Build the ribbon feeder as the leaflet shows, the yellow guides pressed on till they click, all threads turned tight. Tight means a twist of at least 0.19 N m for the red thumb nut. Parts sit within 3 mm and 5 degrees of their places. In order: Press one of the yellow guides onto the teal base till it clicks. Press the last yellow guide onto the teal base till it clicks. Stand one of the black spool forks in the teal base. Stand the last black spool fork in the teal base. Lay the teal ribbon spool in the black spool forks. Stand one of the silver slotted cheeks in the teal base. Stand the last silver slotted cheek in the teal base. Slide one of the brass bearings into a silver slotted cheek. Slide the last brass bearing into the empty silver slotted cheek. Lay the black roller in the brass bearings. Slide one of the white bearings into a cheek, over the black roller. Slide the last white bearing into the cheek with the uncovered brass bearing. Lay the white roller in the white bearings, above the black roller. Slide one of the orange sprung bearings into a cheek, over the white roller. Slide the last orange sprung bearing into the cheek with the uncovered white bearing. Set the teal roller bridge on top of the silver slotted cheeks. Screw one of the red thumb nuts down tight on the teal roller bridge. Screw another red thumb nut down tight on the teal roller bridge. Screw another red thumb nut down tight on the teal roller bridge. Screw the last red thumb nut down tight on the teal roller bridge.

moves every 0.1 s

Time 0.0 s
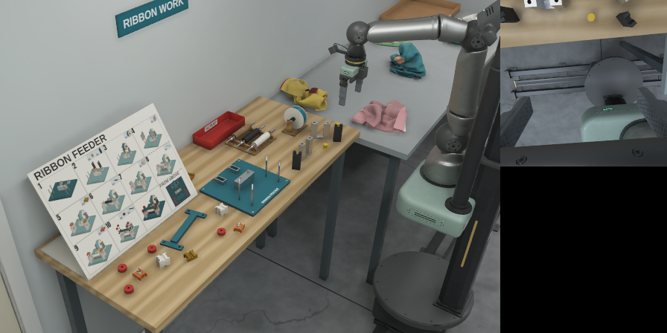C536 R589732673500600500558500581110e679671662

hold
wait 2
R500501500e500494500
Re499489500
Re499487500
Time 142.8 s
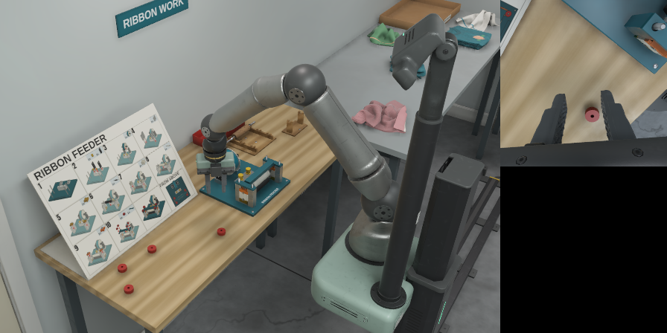C536 R474770587500600500599500515035e532656547

R457509460500473500500
R457508460499473501500
R456508459499473501500
R457509459500474500500
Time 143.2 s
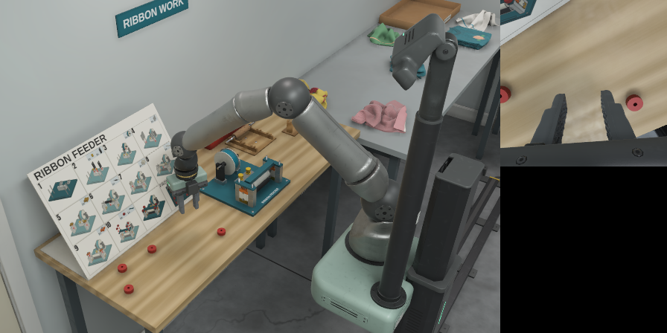C536 R454774570500600500584500554035e523664543

R457509459500474500503
R457508460500473501500
R456508460500473501500
R456509459500474500500
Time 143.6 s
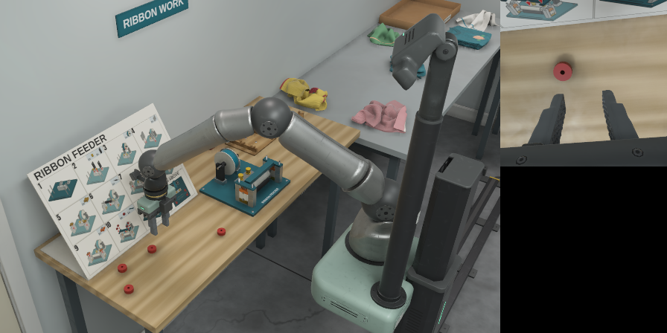C536 R434778552500600500555500584038e512676539

R457509459500474500500
R458510460500474501500
R460513464500476501500
R472520475500483501500
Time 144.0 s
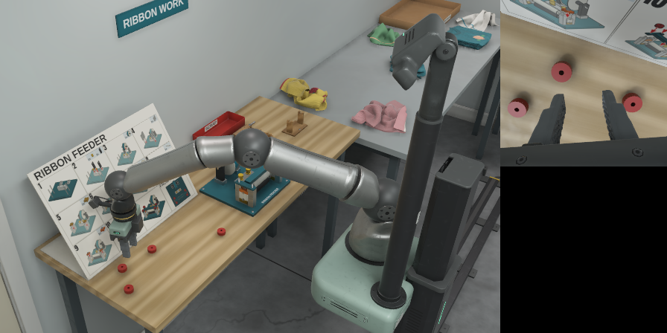C536 R415783534501600500518500598038e501696534

R485524487500491501500
R494515495
hold
hold
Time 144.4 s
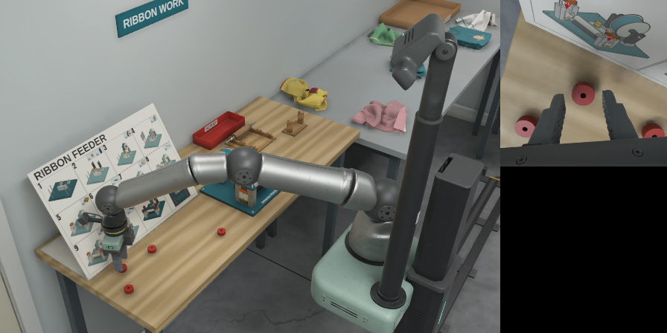C536 R411790531500600500510500600038e498705532

hold
R499509500
R499516499
R500512499
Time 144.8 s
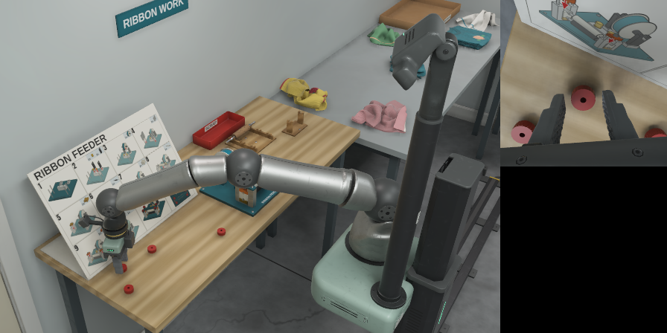C536 R411793531500600500510500599038e497707532

R500503500
hold
R500501500500500500493
R500500500
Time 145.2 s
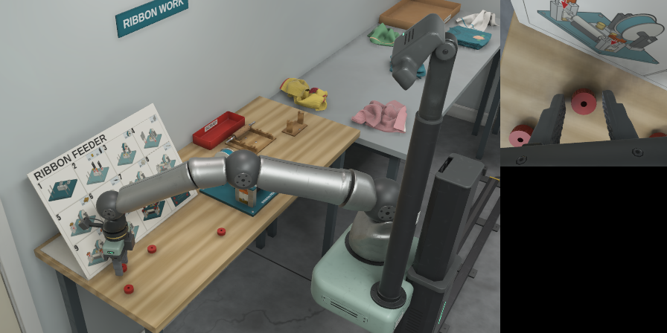C536 R411794531500600500510500599037e497707532

hold
hold
R500500500500500500488
hold
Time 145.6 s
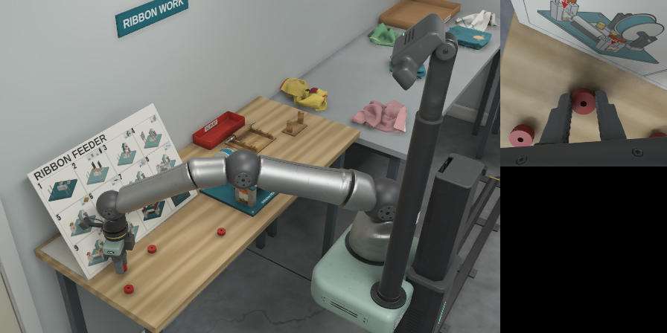C536 R411794531500600500510500599024e497707532

hold
hold
R500500500500500500494
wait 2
R502486502500499500500
R505471505500497500500
R516464517500490500500
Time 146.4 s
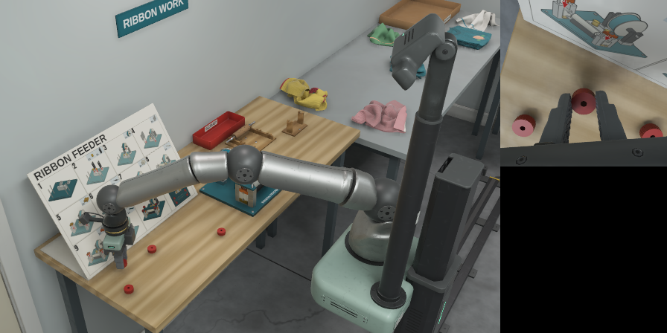C536 R411790532499600500509500600024e498702533

R528467530500482499500
R537476540499477499500
R541487543500474499500
R541492544500473500500
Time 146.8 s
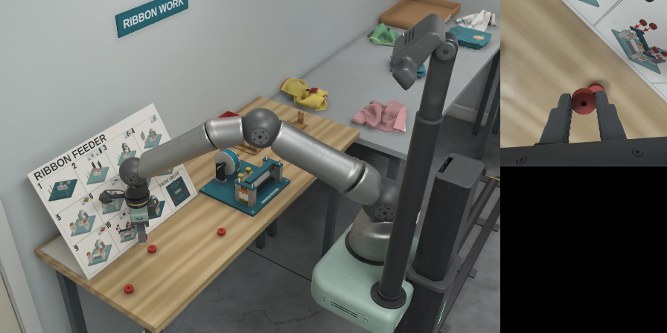C536 R425778545500600500480500598024e509680544

R542493545500473500500
R542493546500473499500
R542492545500473499500
R542492545500473500500
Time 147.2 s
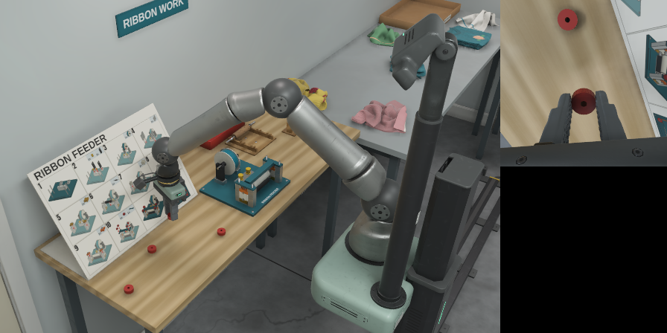C536 R446774568500600500437500578024e523668557

R542492545500473500500e530480522
R541492545500473499500e530483521
R541492544500473499500
R542492545500473500500
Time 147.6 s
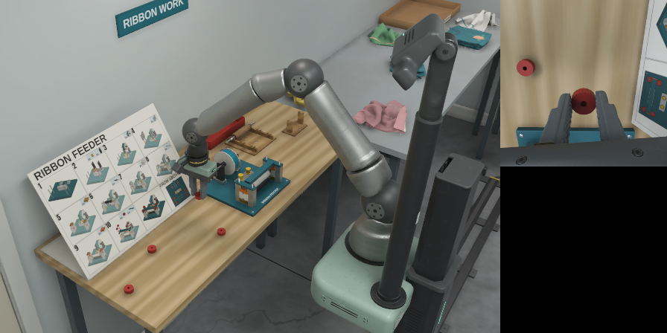C536 R466770587500600500411500546024e537660567

R542492545500473500500
R542493545500473500500
R542493545500473500500
R542492545501473500500
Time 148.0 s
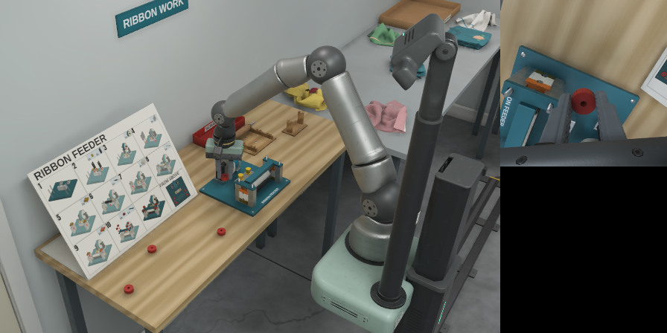C536 R483768605500600500401500511024e552655576

R541492545501473499500
R541492545500473499500
R541492545500473500500
R542492545500473500500
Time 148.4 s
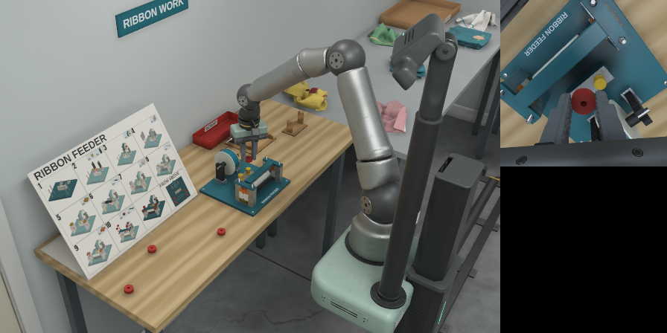C536 R504763627500600500406500465024e565654583

R540495542500475500500
R528507530500482500500
R515517516500490500500e511511518
R505514506e507508513
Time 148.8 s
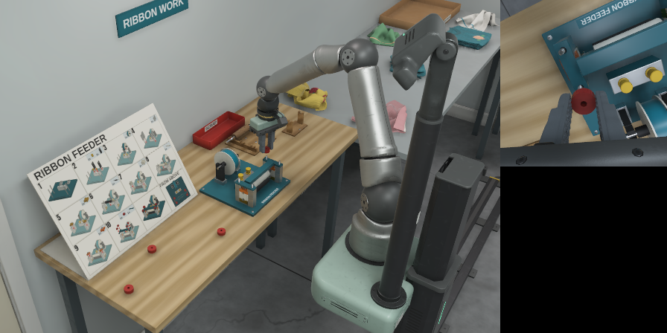C536 R517766640500600500420500440024e574657590

R501504501500499500500
hold
R499500500
hold
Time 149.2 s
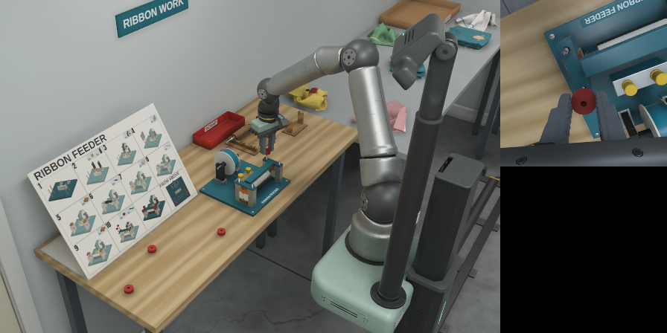C536 R517767641500600500420500439024e575658591

R500502500
R500504499
R500506499
R500508500
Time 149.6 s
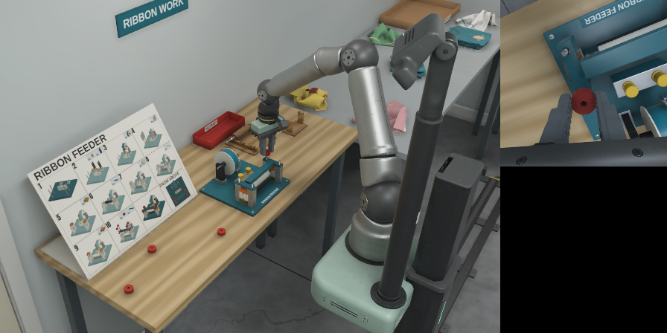C536 R517768640500600500420500439024e574659592

R500508500
R500507500
R500504500
hold
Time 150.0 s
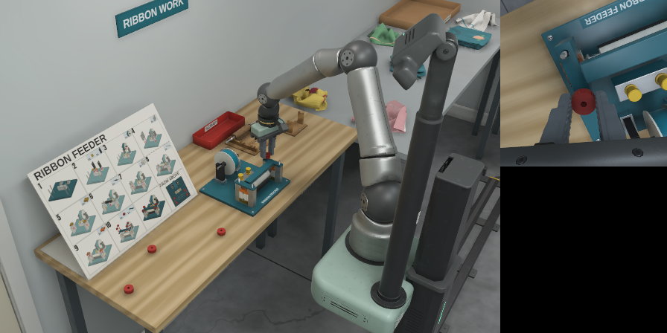C536 R518771640500600500420500439024e574660593

hold
R500502500500525500500
R500502500500549500500
R500502500500557500500
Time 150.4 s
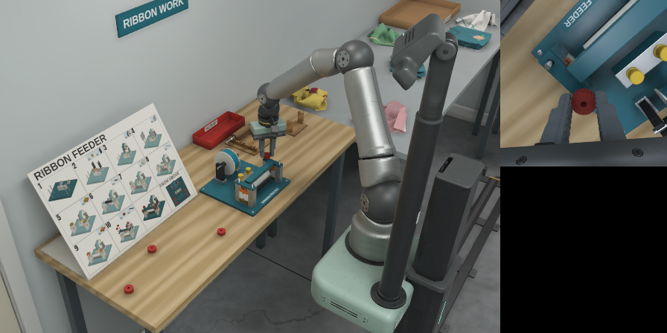C536 R517771640500600500402500483024e571658591

R500502500500558500500
R500502500500559499500
R501502500500559499500
R501502500500558500500
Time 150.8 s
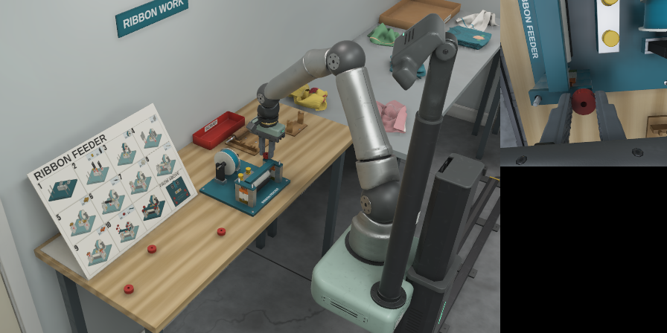C536 R517771640500600500425500566024e565657586

R501502500499558500500
R501502500499559500500
R502502500499559499500
R502502499499558499500
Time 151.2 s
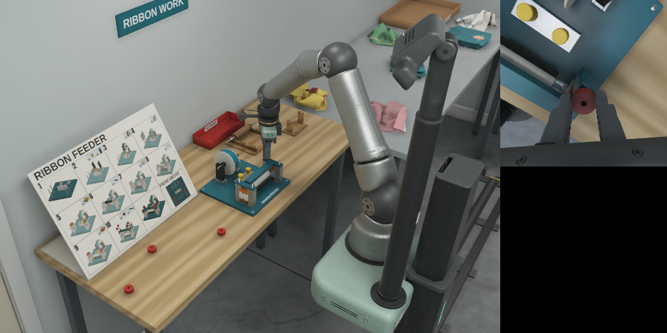C536 R517771641499600500493500600024e559656582

R501502499500558499500
R501502499499559499500
R501502499499559500500
R501502499499558500500
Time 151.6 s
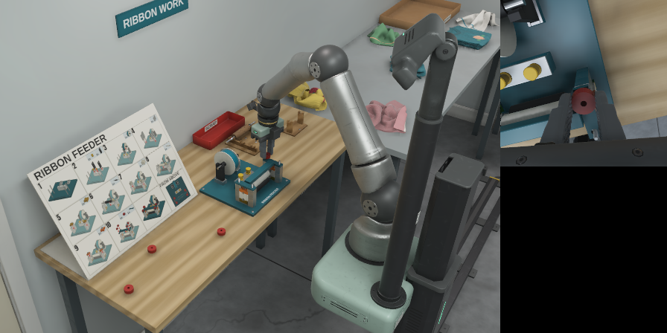C536 R517771641500600500580500560023e552657578

R501502498499558500500
R501502498499559500500
R501502498499559499500
R500502498499558499500
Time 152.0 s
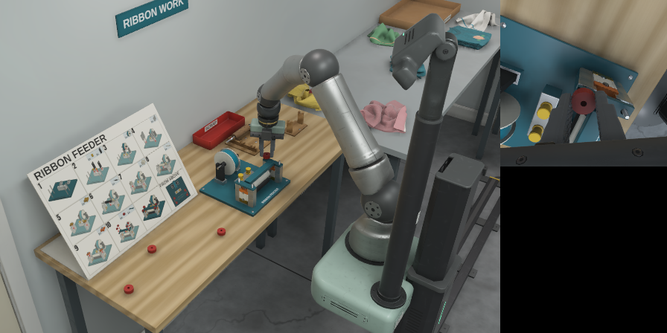C536 R517771641500600500597500475023e546658574

R500502498499558500500
R500502498499559500500
R500502498499559500500
R500502498500558500500
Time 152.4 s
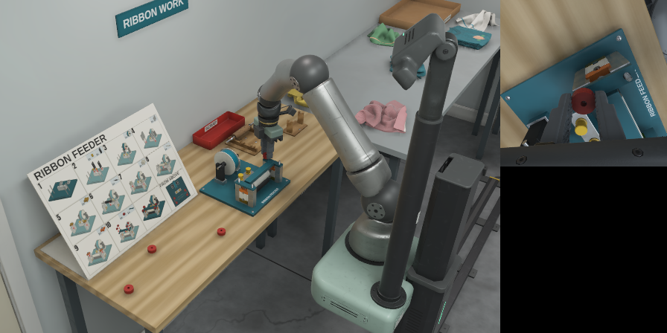C536 R518771641499600500541500409023e539660570

R500502498499558499500e479511488
R500502499499558500500
R500502499500558500500
R500502499499559500500
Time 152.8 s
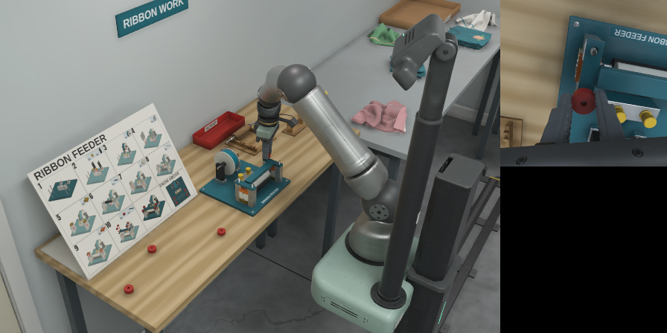C536 R518771641500600500456500410023e531664565

R500502499499559500500
R500502499500558499500
R500502499500554499500
R500502499499533500500
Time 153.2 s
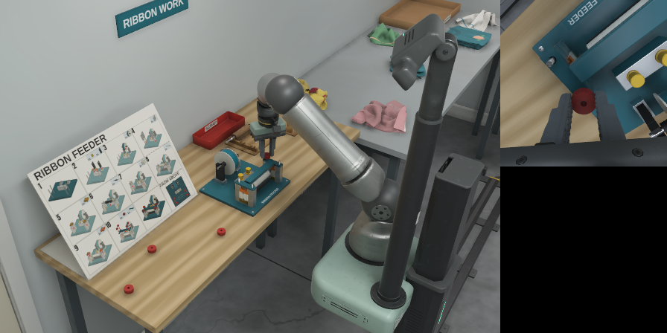C536 R517771641500600500404500471023e523669561

R500502499499512500510
R500502499500502500509
R500501500500500500500
hold
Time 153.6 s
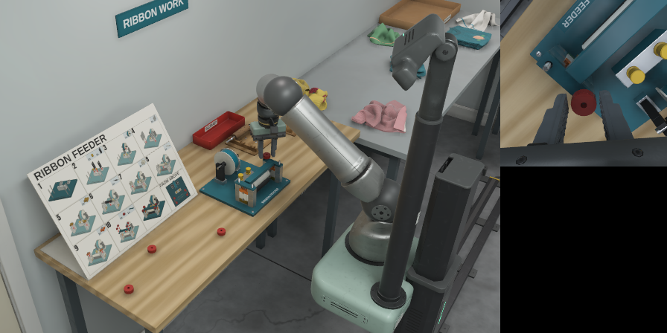C536 R518772640500600500403500475032e522670561

R500500500500496500500
R500500500500476500500
R500500500500454500500
R500500500500444500500
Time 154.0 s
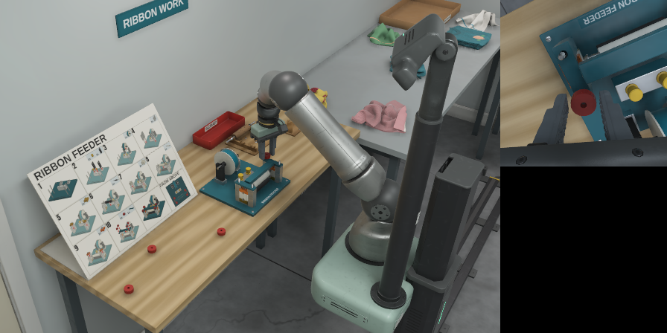C536 R518772640500600500426500433032e525668563

R500500500500442500500
R500499500500443500500
R500500500500443500500
R500500500500442500500
